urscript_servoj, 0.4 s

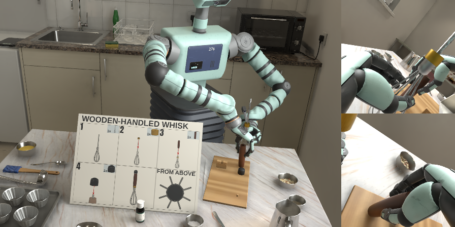R joints 87 46 -94 98 -143 49 -130, 538 -56 872, 0 0 -100, 86 50 0, 20, tips 13 19 105, 17 52 106, 3 51 106. L joints 39 42 -75 107 102 52 4, 461 13 882, 34 -94 -5, -94 -34 -5, 22, tips 13 -19 104, 17 -53 105, 3 -56 105. Torso joints 251. Base. Camera 1472 -874 1582, -81 42 -42, 44 90 5
servoj([1.5151, 0.7982, -1.6473, 1.7111, -2.4952, 0.8546, -2.2690]) # right
rq_move(192) # right
set_thumb([0.013, 0.019, 0.105]) # right
set_index([0.017, 0.052, 0.106]) # right
set_middle([0.003, 0.051, 0.106]) # right
servoj([0.6756, 0.7394, -1.3112, 1.8621, 1.7850, 0.9028, 0.0765]) # left
rq_move(184) # left
set_thumb([0.013, -0.019, 0.104]) # left
set_index([0.017, -0.053, 0.105]) # left
set_middle([0.003, -0.056, 0.105]) # left
set_torso([0.251])
set_base([0.000, 0.000, 0.0000])

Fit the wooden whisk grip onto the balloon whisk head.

servoj([1.5259, 0.8058, -1.6461, 1.7207, -2.4846, 0.8603, -2.2740]) # right
rq_move(247) # right
set_thumb([0.013, 0.028, 0.102]) # right
set_index([0.017, 0.046, 0.105]) # right
set_middle([0.004, 0.051, 0.104]) # right
servoj([0.6755, 0.7398, -1.3111, 1.8631, 1.7852, 0.9031, 0.0757]) # left
rq_move(232) # left
set_thumb([0.014, -0.034, 0.101]) # left
set_index([0.017, -0.045, 0.103]) # left
set_middle([0.003, -0.050, 0.102]) # left
set_base([0.000, 0.000, -0.0001])
